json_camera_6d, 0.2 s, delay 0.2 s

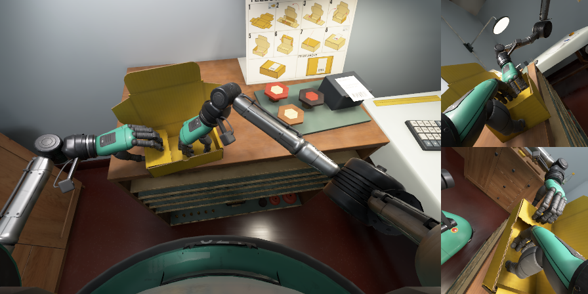R -69 15 594, 9 52 85, -98 20 -2, 29, tips 15 25 125, 21 68 125, 5 69 125, -12 69 121, -28 71 109. L -200 17 554, 55 27 79, -77 52 36, 50, tips 14 -13 124, 21 -78 126, 4 -79 125, -12 -78 122, -27 -81 110. Base. Head 0 54. Camera 1359, 0 -54 -84
{"right": {"position": [-0.069, 0.015, 0.594], "rotation": [0.179, 0.832, -0.526, -0.980, 0.197, -0.022], "gripper": 0.029, "thumb": [0.015, 0.025, 0.125], "index": [0.021, 0.068, 0.125], "middle": [0.005, 0.069, 0.125], "ring": [-0.012, 0.069, 0.121], "little": [-0.028, 0.071, 0.109]}, "left": {"position": [-0.200, 0.017, 0.554], "rotation": [0.313, 0.806, -0.502, -0.772, 0.524, 0.360], "gripper": 0.050, "thumb": [0.014, -0.013, 0.124], "index": [0.021, -0.078, 0.126], "middle": [0.004, -0.079, 0.125], "ring": [-0.012, -0.078, 0.122], "little": [-0.027, -0.081, 0.110]}, "base": [0.000, 0.000, 0.000], "head": [0.000, 0.949]}

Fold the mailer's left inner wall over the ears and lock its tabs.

{"right": {"position": [-0.067, 0.019, 0.602], "rotation": [0.179, 0.831, -0.527, -0.979, 0.205, -0.009], "gripper": 0.034, "thumb": [0.015, 0.025, 0.125], "index": [0.022, 0.080, 0.127], "middle": [0.005, 0.069, 0.125], "ring": [-0.012, 0.069, 0.121], "little": [-0.028, 0.072, 0.109]}, "left": {"position": [-0.199, 0.030, 0.578], "rotation": [0.312, 0.803, -0.507, -0.833, 0.488, 0.260], "gripper": 0.030, "thumb": [0.015, -0.022, 0.123], "index": [0.021, -0.074, 0.125], "middle": [0.004, -0.078, 0.124], "ring": [-0.012, -0.073, 0.122], "little": [-0.027, -0.075, 0.110]}, "base": [0.000, 0.000, 0.000], "head": [0.000, 0.949]}
